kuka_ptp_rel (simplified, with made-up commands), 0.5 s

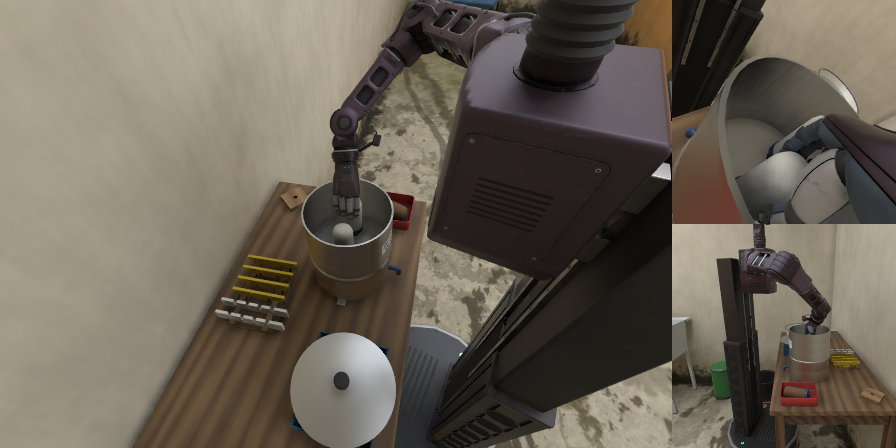R joints 84 49 -124 108 118 -42 -86, 340 -126 218, 0 -1 -100, -49 87 -1, 41, tips 10 13 104, 18 66 106, 3 67 106, -11 61 103, -23 63 92. Torso joints 838. Base. Camera 70 342 810, 37 -52 -77, -87 -49 -8

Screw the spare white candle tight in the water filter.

PTP_REL {A1 -14.06, A2 11.75, A3 12.97, A4 14.28, A5 -57.16, A6 10.20, A7 77.35}
GRIP(25.3)
SET_thumb({thumb_x 4.6, thumb_y -8.0, thumb_z 2.9})
SET_index({index_x -0.1, index_y 3.7, index_z 0.6})
SET_middle({middle_x 0.2, middle_y 1.3, middle_z 0.1})
SET_ring({ring_x 1.0, ring_y -3.0, ring_z -0.9})
SET_torso({t1 -0.8})
